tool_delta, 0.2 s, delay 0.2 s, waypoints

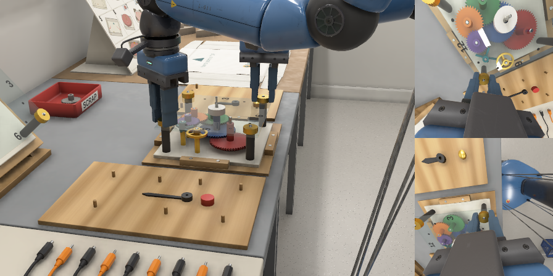R 109 357 1021, 0 100 0, 98 0 -17, 23. L -84 356 903, 0 100 0, 61 0 -80, 23. Base. Camera 440, -1 40 91, 100 1 0

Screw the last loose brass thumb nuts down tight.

R500500498500500555477 L500500500500500555477 B500500500
